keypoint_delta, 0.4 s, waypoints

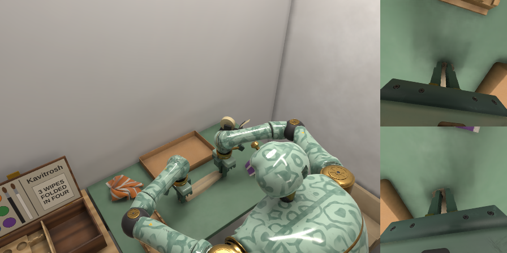R 114 1071 951, -1 100 -1, 58 0 -82, 12. L -77 1071 811, 1 100 1, -58 -1 81, 12. Base. Camera 1087, -2 64 77, 100 4 0

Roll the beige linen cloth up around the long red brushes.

R500501501502499495497499503 L499502502504501494499501502 B500500500
